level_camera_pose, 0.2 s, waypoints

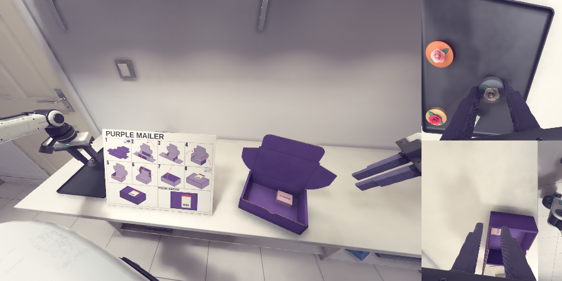R 459 366 269, -40 90 19, -45 -1 -89, 30. L -559 495 472, -4 98 17, -98 0 -20, 42. Base. Head 26 38. Camera 557, 0 62 79, 100 0 0
R615592317460590519455499411030 L360624368496598517402500480042 B500500500 E500500

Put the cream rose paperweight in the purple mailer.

L360623368496598517402500480032
